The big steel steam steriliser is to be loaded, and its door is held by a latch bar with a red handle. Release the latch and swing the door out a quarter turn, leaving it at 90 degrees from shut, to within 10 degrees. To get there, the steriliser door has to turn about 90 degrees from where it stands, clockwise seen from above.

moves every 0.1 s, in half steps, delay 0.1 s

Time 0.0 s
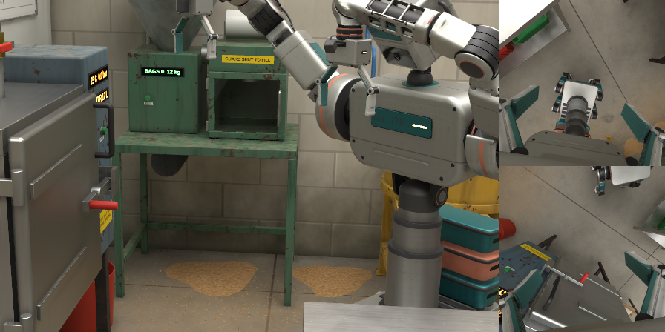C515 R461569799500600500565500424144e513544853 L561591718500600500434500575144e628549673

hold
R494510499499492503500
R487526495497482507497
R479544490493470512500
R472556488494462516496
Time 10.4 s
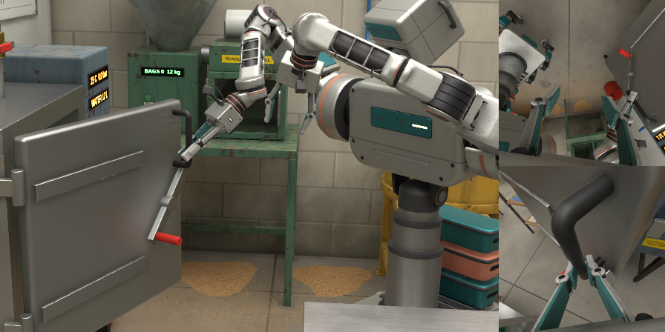C515 R460634772432567469458500591016e510551867 L523599721482588545405473514073e609574668

R600498402e454518393 L423530521536468492500
R590498405500500500500e455524392 L430530521533472492495
R578498413500500500500e461526396 L443526522529476492500
R567498420500500500500e466530404 L452522518526478492497
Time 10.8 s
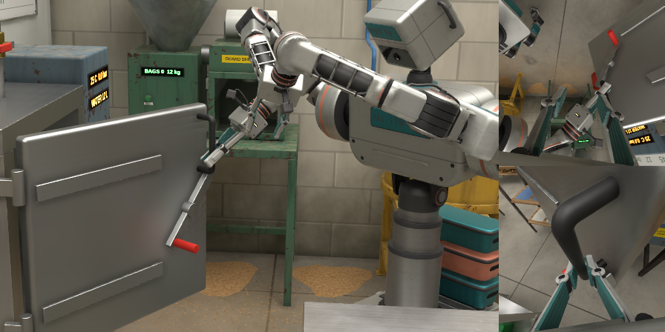C515 R477634758431567471461500592016e504552850 L509604724477578558403477492057e602583670

R553498432500500500500e474530419 L464518518523482494500
R542498445e480526436 L470516513518486495500
R527498465e486520461
L492504506
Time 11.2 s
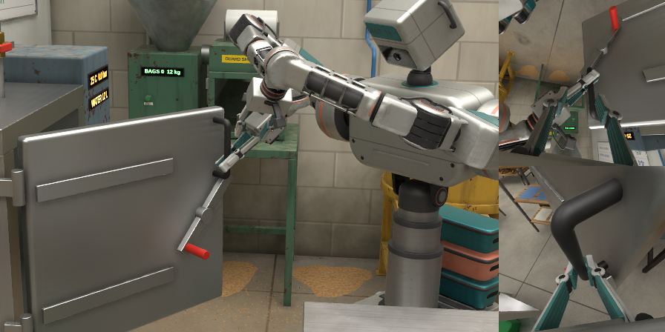C515 R485634747431567472462500593016e499556835 L503607726473572564404483480054e598590671

R505498494
hold
hold
hold
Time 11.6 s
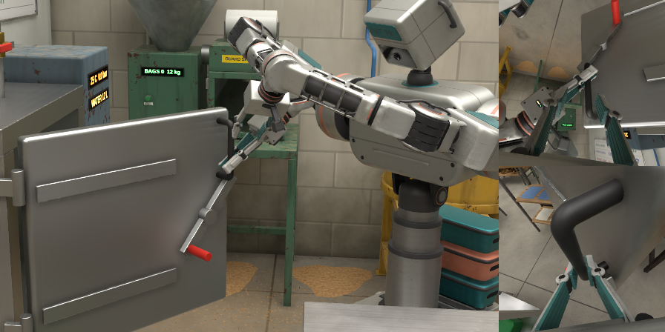C515 R488634744431566472462500593016e498558832 L501608727472570566404484477054e598591672

R502496499500498500517
R503496501
R504494499
R504496502 L498500501502498499496
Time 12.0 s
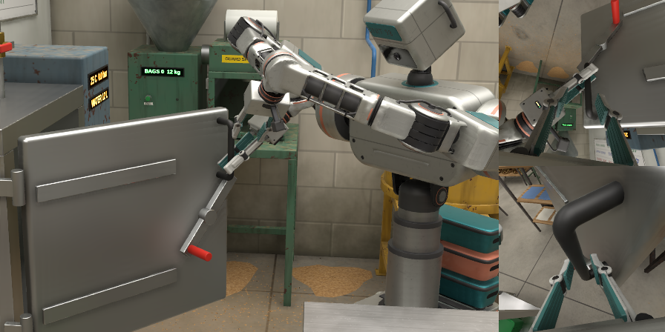C515 R488634744431566471462500592033e499558832 L501608727472570566404484477054e598591672

R511492505 L490506507508494497500
R518486509502498499500 L479512515515490494492
R531476513502498496500 L471520525525484490500
R542468515503498493503 L465526534531480489500
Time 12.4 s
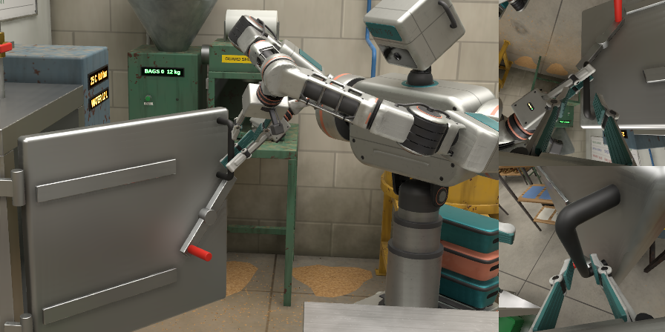C515 R490632745431566471461500592033e499557833 L500609728472568568405486474046e597593672

R553464517503496491500 L464536546530482487500
R564462519504492485508 L464546561525486490500
R576468523506488477500e504496538 L464554575517490493500
R583476523507486471508e497506538 L466558581
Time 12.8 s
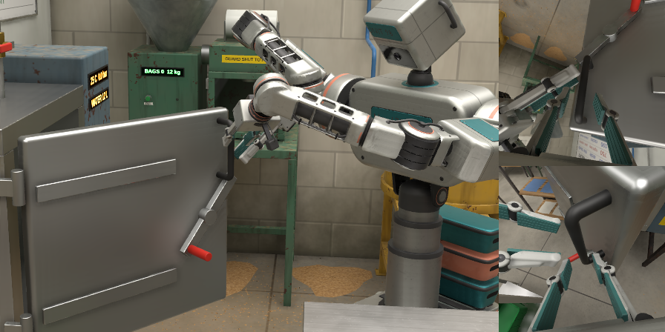C515 R499626748436571470458501591041e502553837 L493615736469558576407498463046e594601674

R586490519507486471500 L474546564
R578500515505488475500 L484530540500500500460
R554502509503492483500 L491512518500500500460
R529502504 L497506509500500500460
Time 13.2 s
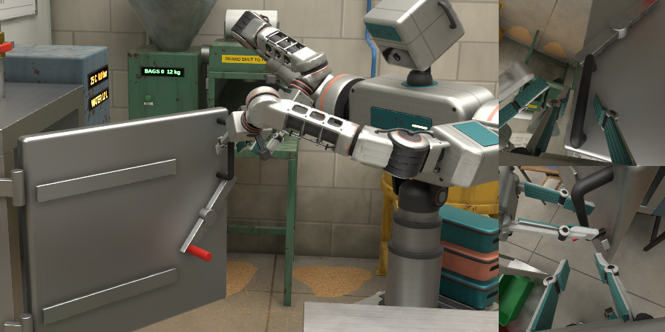C515 R512624751450580468452505588049e501554841 L489622746468556576408500461045e590607679

R511502502 L497504507500500500463
R503502501501500497500 L501504502
L510504490
L522504473
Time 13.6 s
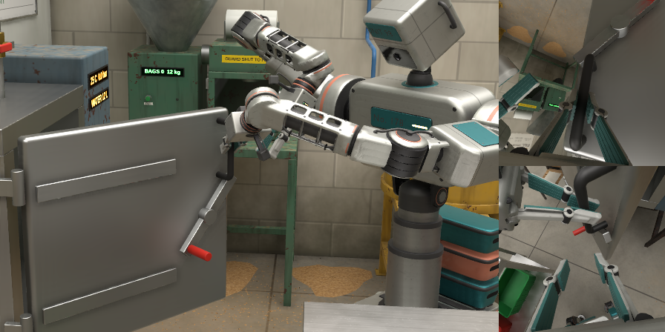C515 R515625752452582468451505587049e501554842 L489623747468556576408500461016e589608679

L537504448
L550504427
L558504404
L562504389500496500500
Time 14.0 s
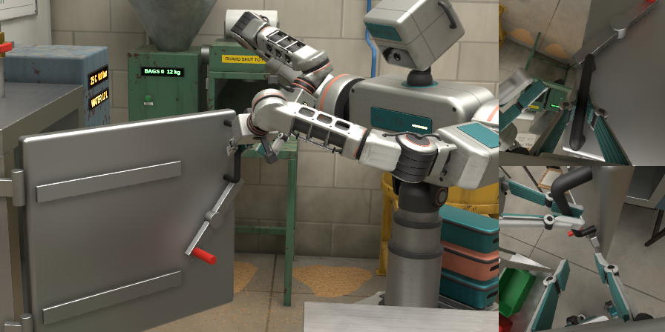C515 R514625752453582468451506587049e501555842 L494623738469556577407500462016e593608673

L563504377500494500500
L561504369500492500500
L556504362500488500500
L549504360500486500500
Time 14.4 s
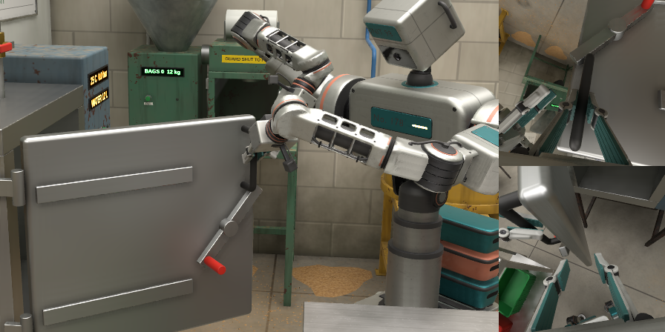C515 R515625752453582468451506587049e501555842 L505623719467556576408500460016e605610661

L544504356500482500500
L539504355500480500500
L532504352500478500500
L525504352500476500500
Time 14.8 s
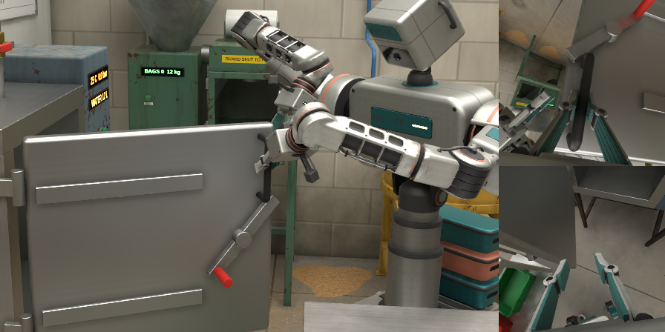C515 R515625752453582468451506587049e501555842 L512623697461556573412500453016e617611651

L519504351500472500500
L514504350500470500500
L507504347499466498500
L503504348499464498500
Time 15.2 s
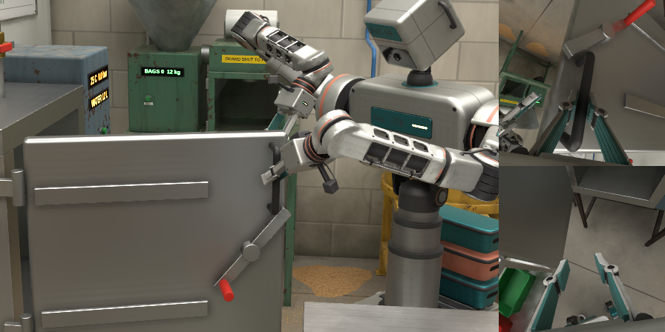C515 R515625752453582468451506587049e501555842 L516623674451555568419500441016e626610646

L497504350497462499500
L494504356500462500500
L492504368500464500500
L491504385500466500500
